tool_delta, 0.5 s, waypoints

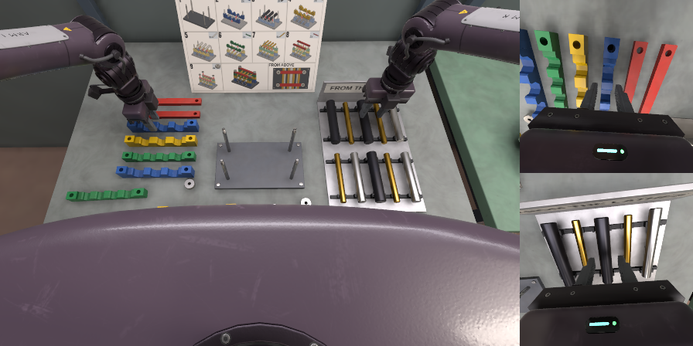R 332 599 433, -1 100 0, 100 1 0, 42. L -325 626 419, 0 100 0, -1 0 100, 32. Base. Head 0 68. Camera 664, 0 93 37, 100 0 0

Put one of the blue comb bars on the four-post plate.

R501500500 L500500530500500500500 B500500500
